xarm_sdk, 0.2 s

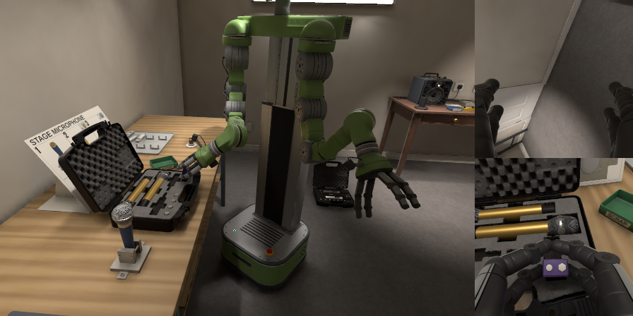R 545 -56 92, 48 -64 -61, -83 -56 -7, 0, tips 18 -8 143, 18 5 141, -18 19 146, -18 -18 146. L 407 612 174, 45 56 -70, -28 -65 -70, 126, tips 18 74 147, 18 -74 147, -18 -74 147, -18 74 147. Base. Camera 1099 686 590, -69 -58 -44, -66 76 3
right.set_servo_cartesian([544.9, -56.4, 91.9, -173.8, -52.5, -60.9])
right.set_gripper_position(0)
right.move_thumb(18.5, -8.2, 143.1)
right.move_index(18.4, 4.7, 141.4)
right.move_middle(-18.4, 18.9, 146.2)
right.move_ring(-18.4, -18.3, 146.4)
left.set_servo_cartesian([407.2, 612.1, 173.6, -134.7, -7.6, -31.2])
left.set_gripper_position(850)
left.move_thumb(18.4, 74.0, 146.6)
left.move_index(18.4, -74.1, 146.5)
left.move_middle(-18.4, -74.1, 146.5)
left.move_ring(-18.4, 74.1, 146.5)
base.move(0.0, 0.0, 0.0)

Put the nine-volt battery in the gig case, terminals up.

right.set_servo_cartesian([544.2, -58.0, 91.0, -175.2, -51.2, -59.8])
right.set_gripper_position(70)
right.move_thumb(18.5, -16.2, 146.1)
right.move_index(18.4, 14.8, 145.4)
right.move_middle(-18.4, 14.9, 145.2)
right.move_ring(-18.4, -13.2, 145.4)
left.set_servo_cartesian([407.2, 612.1, 173.6, -134.6, -7.6, -31.2])
base.move(0.1, 0.0, 0.0)
